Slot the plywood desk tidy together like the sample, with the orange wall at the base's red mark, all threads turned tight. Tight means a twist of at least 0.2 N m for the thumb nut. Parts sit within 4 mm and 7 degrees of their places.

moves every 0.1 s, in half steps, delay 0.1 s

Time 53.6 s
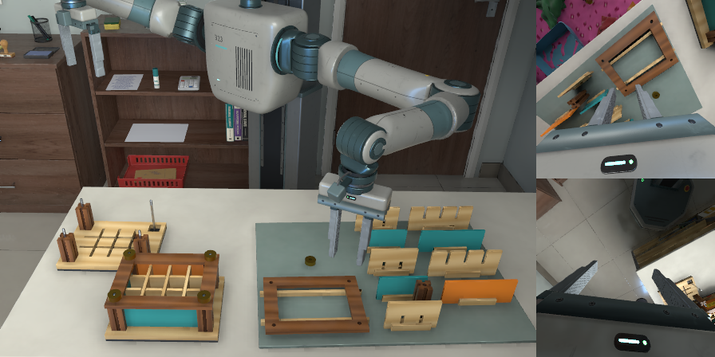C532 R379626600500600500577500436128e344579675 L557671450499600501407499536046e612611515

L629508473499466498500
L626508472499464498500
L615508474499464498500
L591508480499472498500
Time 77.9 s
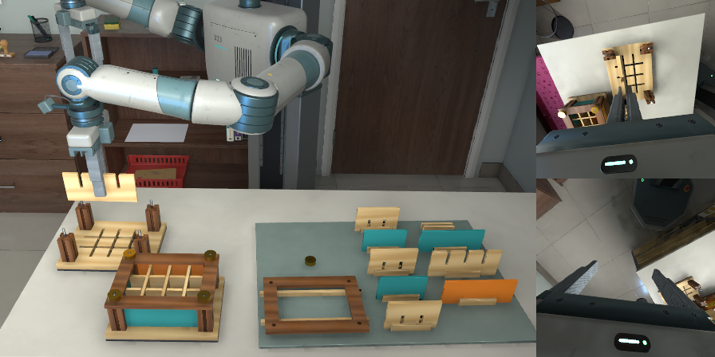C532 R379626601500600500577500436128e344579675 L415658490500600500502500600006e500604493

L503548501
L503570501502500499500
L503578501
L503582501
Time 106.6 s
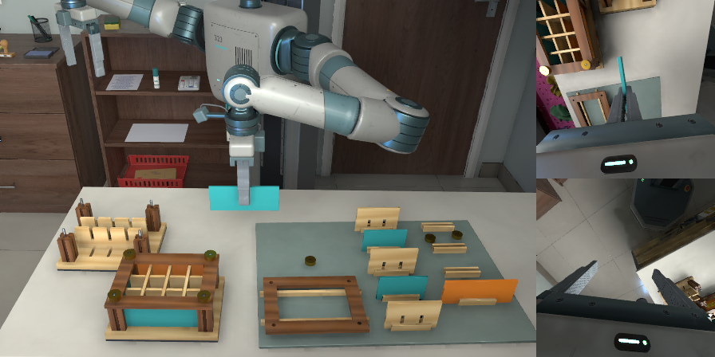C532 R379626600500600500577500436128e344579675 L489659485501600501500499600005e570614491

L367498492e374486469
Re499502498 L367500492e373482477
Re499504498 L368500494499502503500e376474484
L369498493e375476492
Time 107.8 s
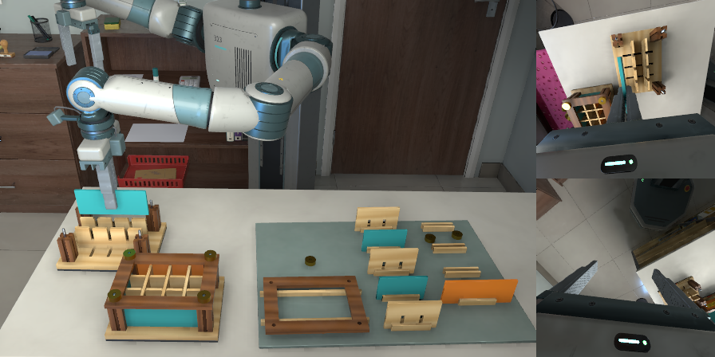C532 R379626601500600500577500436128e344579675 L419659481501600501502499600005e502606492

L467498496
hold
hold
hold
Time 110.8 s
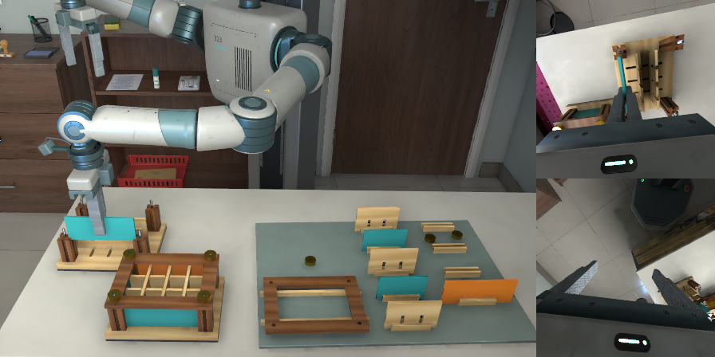C532 R379626601500600500577500436128e344579675 L415677480500600500502500600005e499615493

L503512501
L503508501
hold
hold
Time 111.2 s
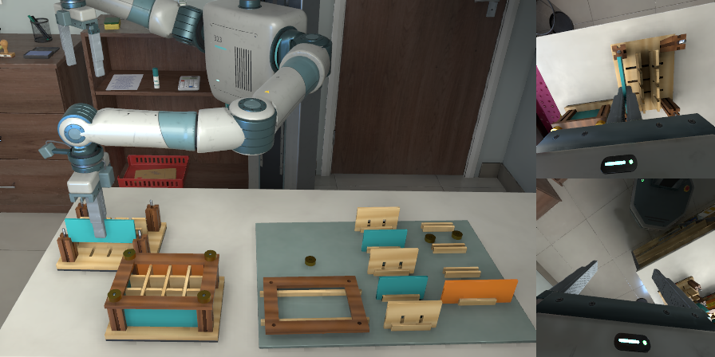C532 R379626601500600500577500436128e344579675 L415678480500600500502500600005e499616493

hold
L504518500
L504536500
L505554501
L504558502
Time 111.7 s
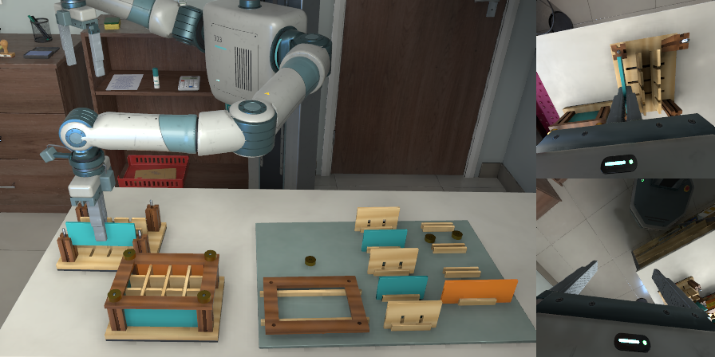C532 R379626601500600500577500436128e344579675 L415684480500600500502500600005e500618493

L504552502
L503540501
L503528501
L503518501
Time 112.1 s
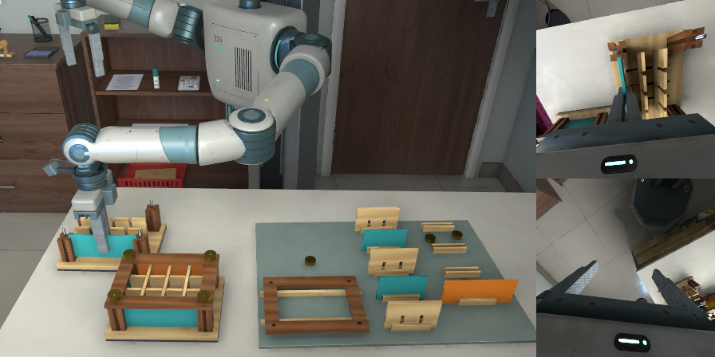C532 R379626601500600500577500436128e344579675 L415690480500600500502500600005e499622493

hold
hold
L503498501
hold
hold
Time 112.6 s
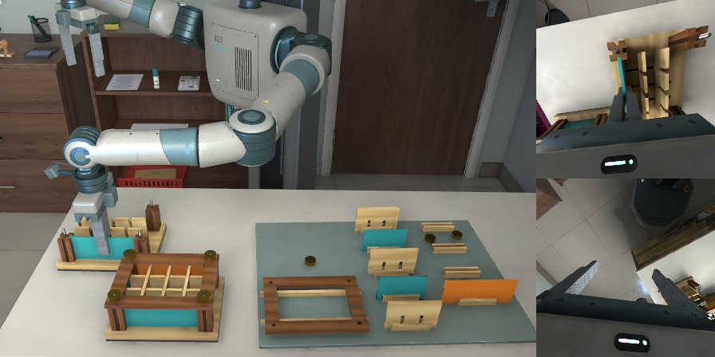C532 R379626601500600500577500436128e344579675 L415691480500600500502500600005e500623493

hold
L503498501500500500513
hold
hold
hold
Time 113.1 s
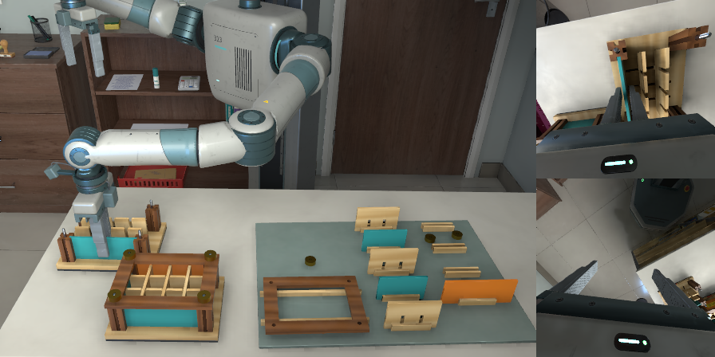C532 R379626601500600500577500436128e344579675 L415691480500600500502500600018e500623493

hold
L501480502
L503456501
L507420500
L518396498
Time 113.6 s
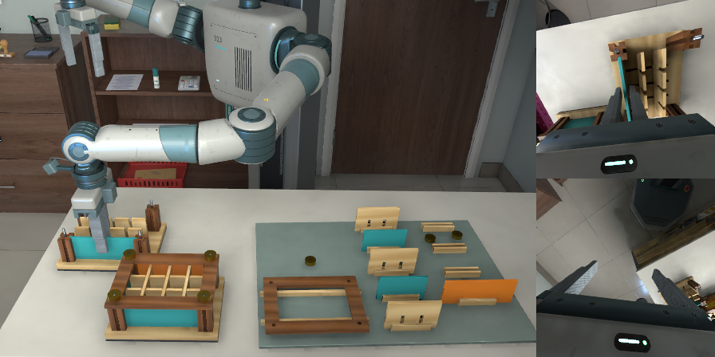C532 R379626601500600500577500436128e344579675 L415684480500600500502500600018e500619493

L549404496
L587430489
L619464484
L631484481502500499508
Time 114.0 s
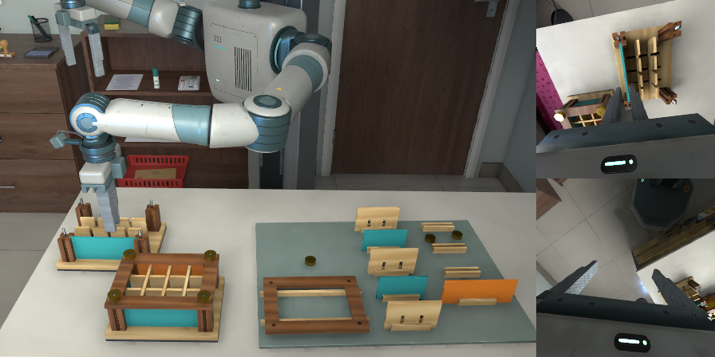C532 R379626601500600500577500436128e344579675 L428671478500600499502501600018e512613489

L634496482
L635498483502498499500
L635500483
L635500483
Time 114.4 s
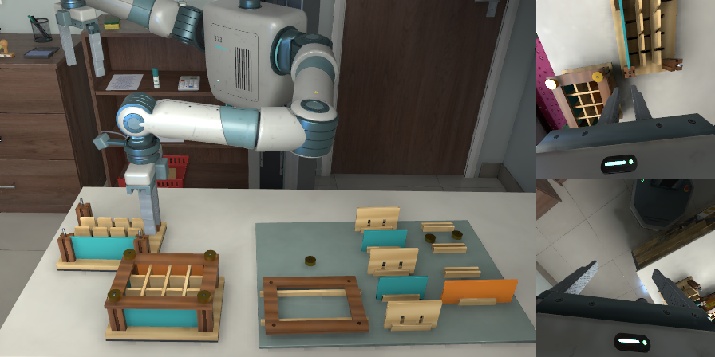C532 R379626601500600500577500436128e344579675 L451670474500600500501500600026e535613486

L635500483
L634498482
L632498483500498500500
L632498483
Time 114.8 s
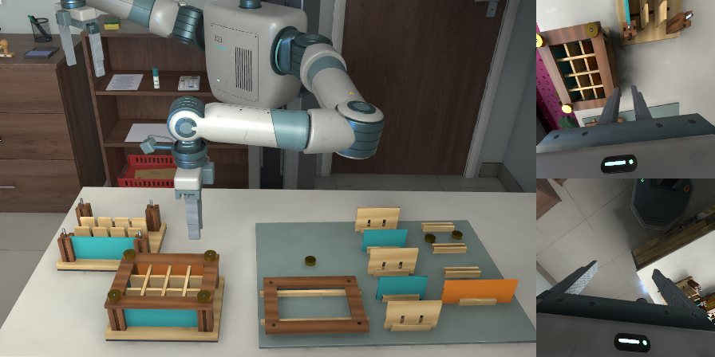C532 R379626600500600500577500436128e344579675 L475670471500600500501500600026e558614488

L633498484
L633498484
L632498483e606490539
L632498483
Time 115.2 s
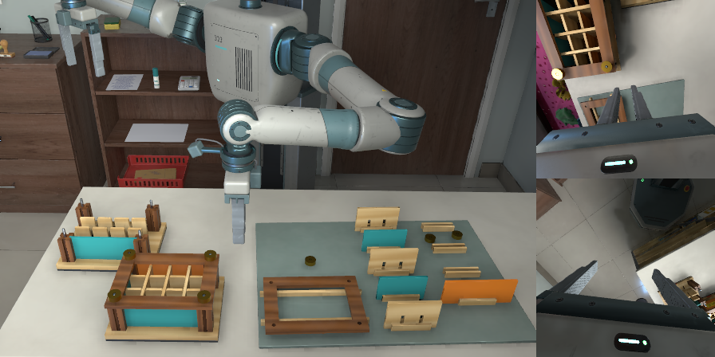C532 R379626600500600500577500436128e344579675 L501670467499600500500500600026e579614494

L632498483502498499500
L633498484
L632498483
L632498483499498498500
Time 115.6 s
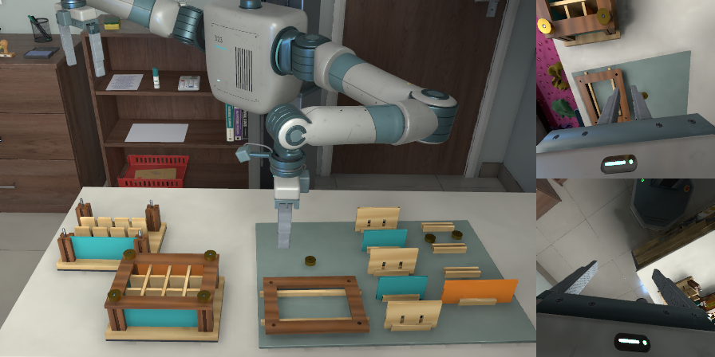C532 R379626600500600500577500436128e344579675 L525671464499600500500500600026e597613504

L632498483
L631498484
L631496484
L631496484
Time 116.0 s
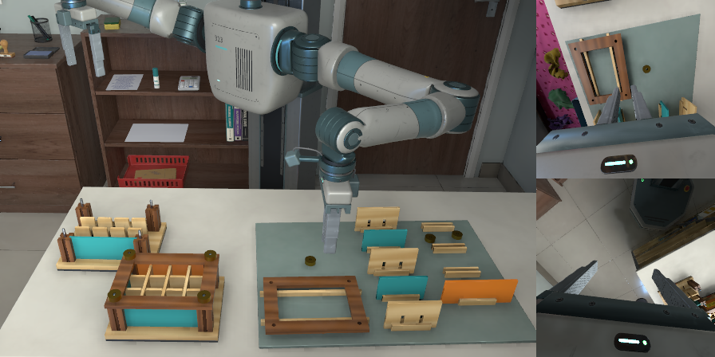C532 R379626600500600500577500436128e344579675 L548671460500600500499500600026e611612514

L633498484500498500500
L633498484
L633500484
L631502484
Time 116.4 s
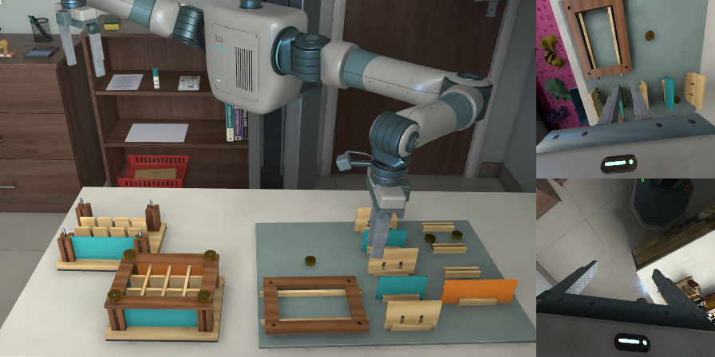C532 R379626600500600500577500436128e344579675 L572671457499600501498499600026e621611525

L631506484
L631508484499498498500e526500535
L631512484e523502530
L629514485e517504525
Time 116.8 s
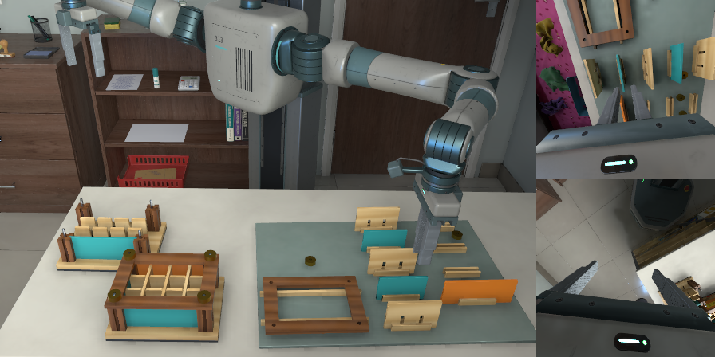C532 R379626600500600500577500436128e344580675 L595673453499600501497499600026e626610532

L626518484
L624522485
L603520489
L575514492
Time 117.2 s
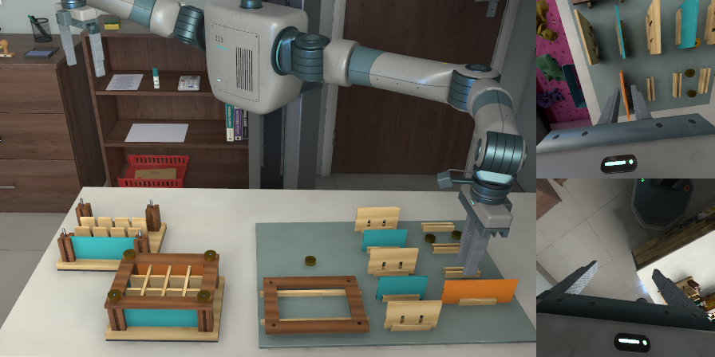C532 R379626600500600500577500436128e344579675 L614677451499600501497499600026e628610534

L542508496
hold
L504498502
hold
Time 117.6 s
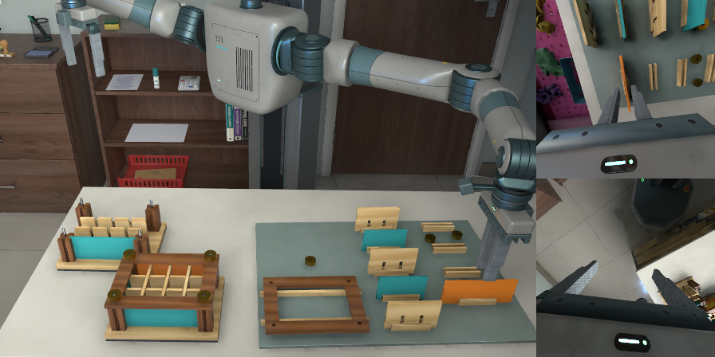C532 R379626600500600500577500436128e344579675 L620678450499600500497500600026e628610534

hold
hold
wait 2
L495496503
hold
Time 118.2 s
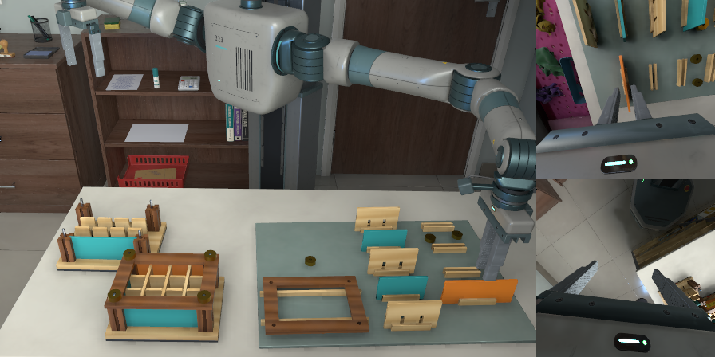C532 R379626600500600500577500436128e344579675 L619678450500600500497500600026e628610535

hold
hold
L501518502500498500500
L501538502499496498500
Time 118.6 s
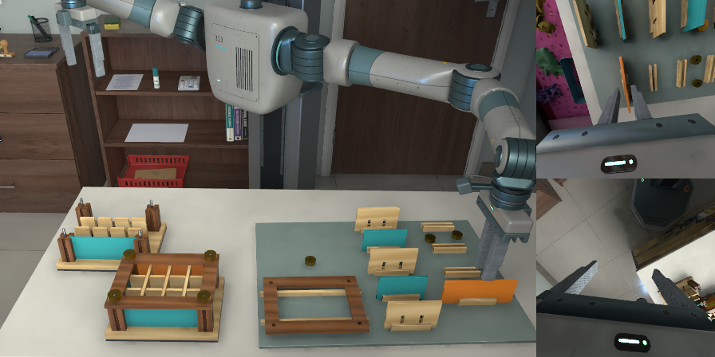C532 R379626600500600500577500436128e344579675 L619678450500600500497500600026e628610535

L501558502
L499564503
L499560503
L499550503
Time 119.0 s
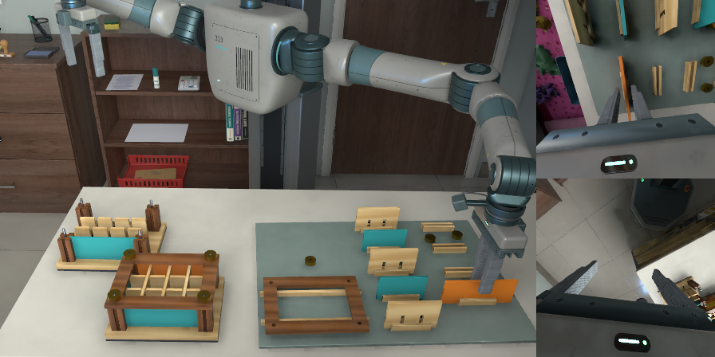C532 R379626600500600500577500436128e344579675 L619691450501600500496500600026e628610534

L500530504
hold
hold
L501498502500500500474
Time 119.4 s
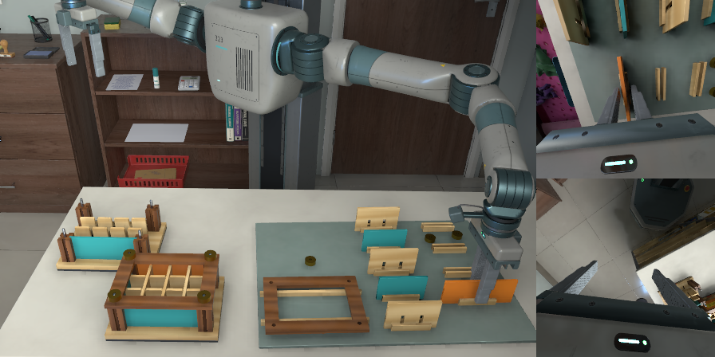C532 R379626600500600500577500436128e344579675 L619694450500600500496500600026e627610534

hold
hold
hold
hold
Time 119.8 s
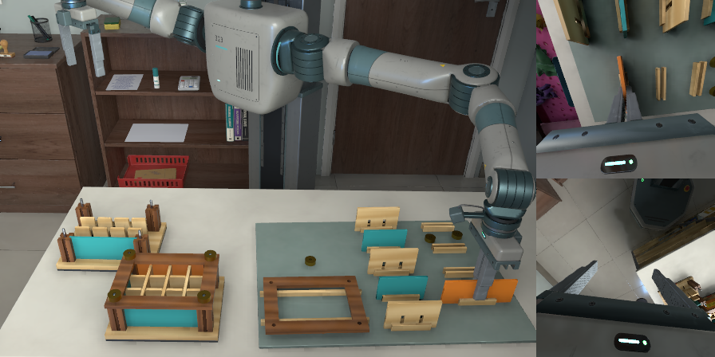C532 R379626600500600500577500436128e344579675 L619694450500600500496500600005e627610533

hold
L499472503
L499442503e506504506
L499406503
L499382503
L499370503
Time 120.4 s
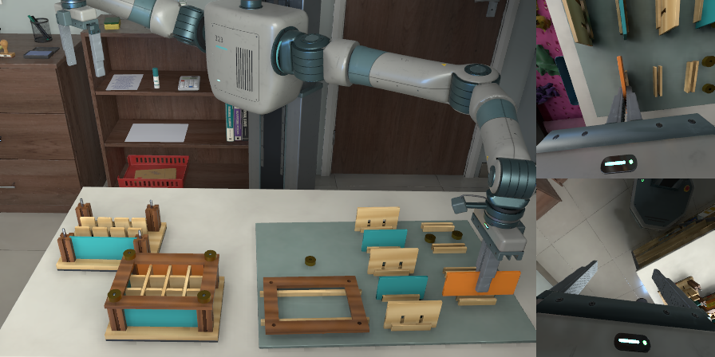C532 R379626600500600500577500436128e344579675 L619683450500600500496500600005e628610535

L495370503
L470390512
L437416520
L406452529
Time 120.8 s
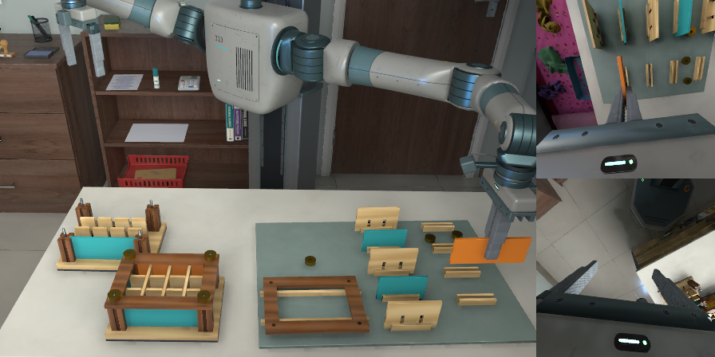C532 R379626600500600500577500436128e344579675 L615661451500600500495500600005e628609534

L386478536e499508494
L377494540
L372498540
L370500540502502503500
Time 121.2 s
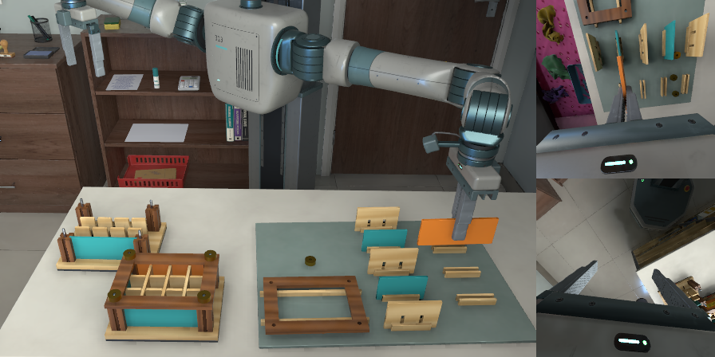C532 R379626600500600500577500436128e344579675 L594658457501600500496501600005e627610533

L370500540
L370500540
L370500540
L371500541501502502500
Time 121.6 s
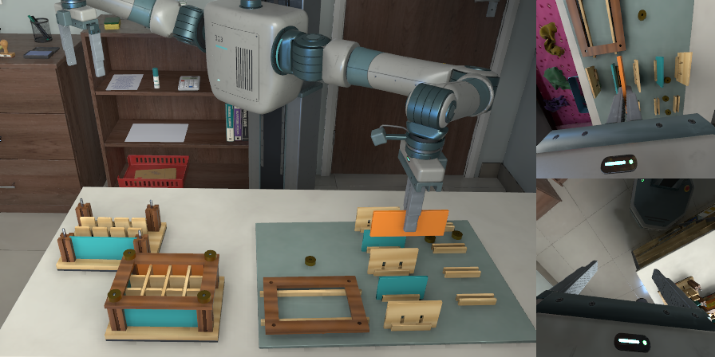C532 R379626600500600500577500436128e344579675 L574658463501600500496500600005e624610528

L372498540
L372498540
L372498540
L372498540
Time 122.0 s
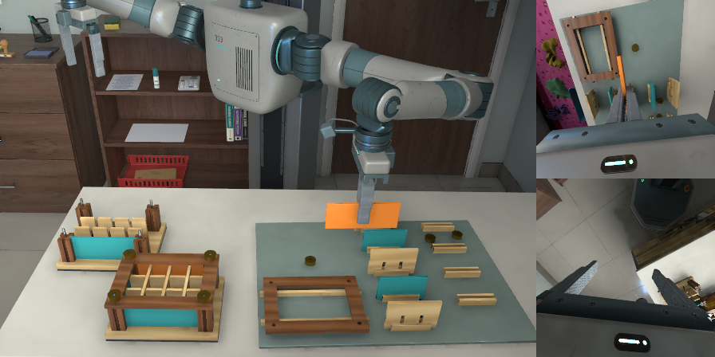C532 R379626600500600500577500436128e344579675 L551659470501600500497500600005e616610519

L371498539500502500500
Re499504498 L372498540e424502434
L372500540
L374498539499502503500
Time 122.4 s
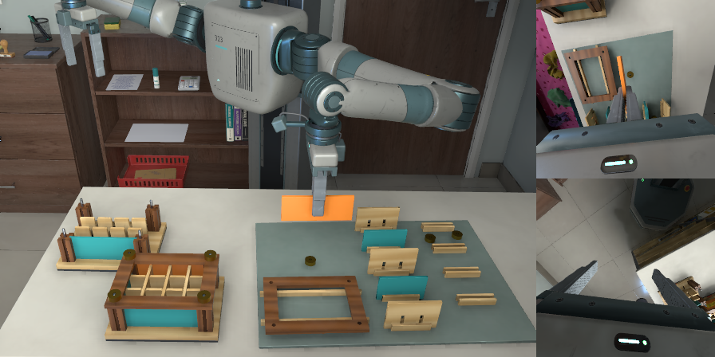C532 R379626600500600500577500436128e344579675 L526659477501600500498500600005e602611507

L372498540
L374498539
L374498539
L374498539500502500500e383500447
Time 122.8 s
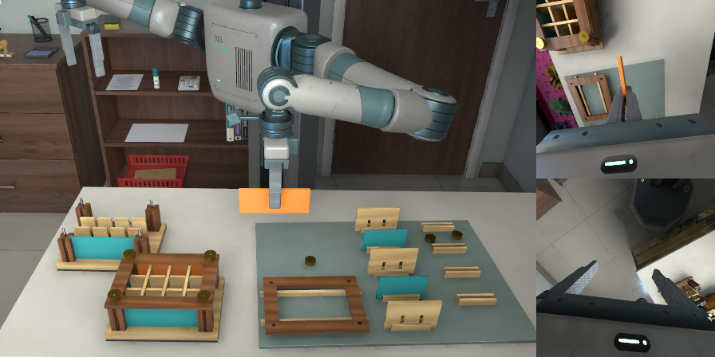C532 R379626600500600500577500436128e344579675 L503659484500600500499500600005e585611496

L372498540e382496452
L372498540
L374498539
L374498539501502502500
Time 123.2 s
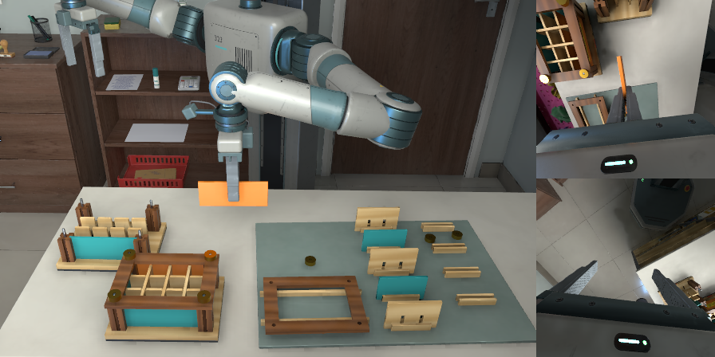C532 R379626600500600500577500436128e344579675 L480659491501600500499500600005e562611489

L374498539
L374500539e375484487
L374500539e373466495
L373498538
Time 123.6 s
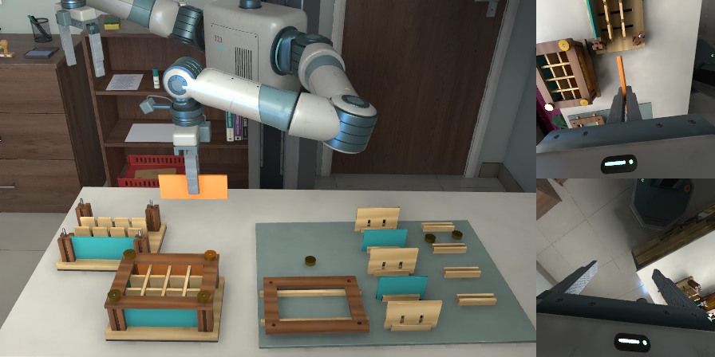C532 R379626600500600500577500436128e344579675 L460659497501600501500499600005e540608486

L374498539499502503500
L376498538
L376498538
L379498536
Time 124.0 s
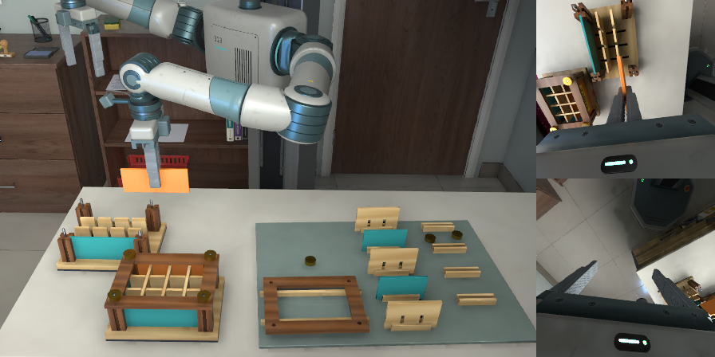C532 R379626601500600500577500436128e344579675 L438659503501600501501499600005e517606488

L385498535
L409498527
L437498520
L470498512
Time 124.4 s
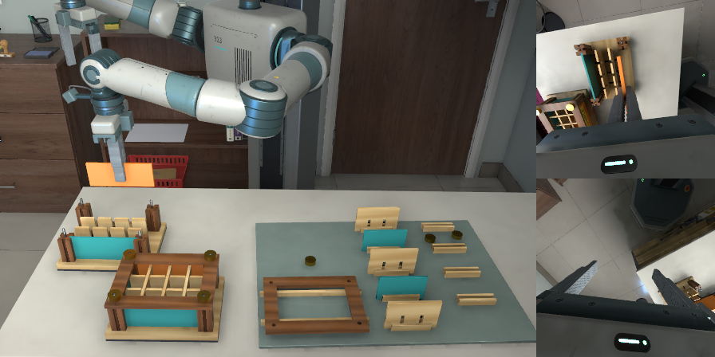C532 R378626601500600500577500436128e344579675 L417659510501600500501500600005e500605493

L490498503498502501500
hold
L503498501
hold
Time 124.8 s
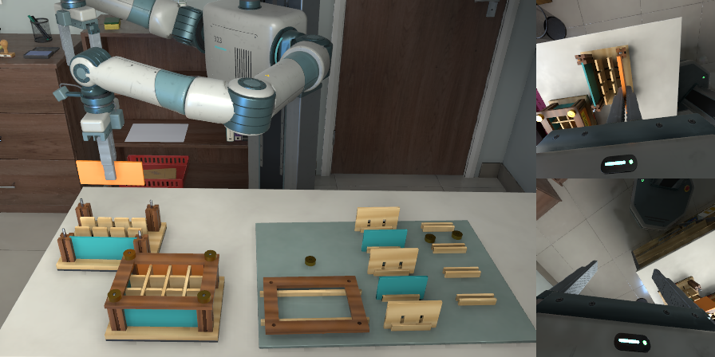C532 R379626601500600500577500436128e344579675 L416659510500600500502500600005e498605494

hold
hold
L504498500
L506500499
hold
